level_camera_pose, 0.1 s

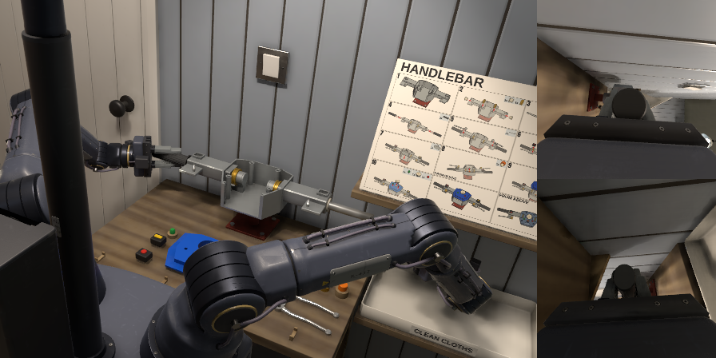R 402 708 1016, -36 0 93, 0 100 -1, 25. L -203 711 1312, 99 0 10, 0 -100 0, 32. Base. Camera 850, 4 50 86, 100 -9 0
R601677504464500593500600499025 L449678578599500510500400500032 B500500500

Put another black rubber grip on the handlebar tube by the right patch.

R601677504465500594500600500024 L451678577600500510500400500030
